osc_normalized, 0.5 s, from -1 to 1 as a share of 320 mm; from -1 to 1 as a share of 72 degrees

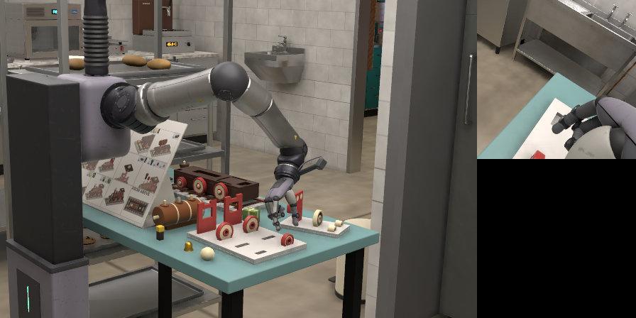R 281 -490 67, 1 -37 -93, -100 -1 0, 30, tips 12 10 105, 12 69 105, 5 37 62, -8 34 55. Base. Camera -942 -1682 615, 65 73 -22, 75 -66 2

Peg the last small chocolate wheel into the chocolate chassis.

[0.006, 0.006, -0.064, 0.001, 0.000, -0.007, 0.24, 0.000, 0.000, 0.000, 0.000, 0.000, 0.000, 0.000, 0.000, 0.000, 0.000, 0.000, 0.000, 0.000, 0.000, 0.000]
